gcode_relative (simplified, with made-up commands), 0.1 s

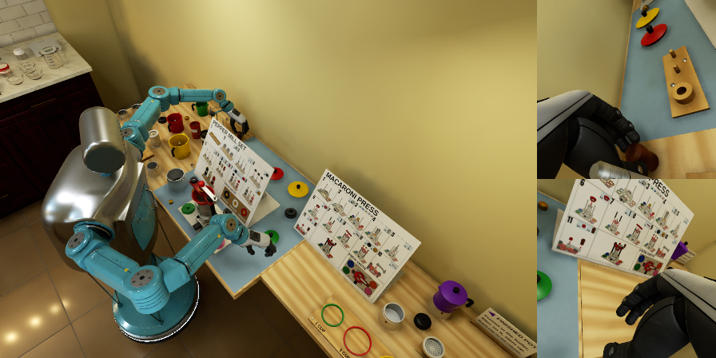R 601 -171 143, 0 0 -100, 100 0 0, 35, tips 15 22 124, 24 72 126, 6 71 125. L 482 589 45, 0 0 -100, -94 34 0, 21, tips 15 -25 124, 24 -62 126, 6 -61 126. Base. Camera 634 -768 1199, 0 67 -75, 100 0 0

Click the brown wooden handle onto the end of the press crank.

T1 G91 G1 X0.0 Y0.0 Z0.0 A0.0 B0.0 C0.0 S34.6
T2 G91 G1 X0.0 Y0.0 Z0.0 A0.0 B0.0 C0.0 S5.5
T2 M100 (thumb) 0.1 -4.6 -0.2
T2 M100 (index) -0.1 2.1 -0.1
T2 M100 (middle) 0.0 1.9 -0.8
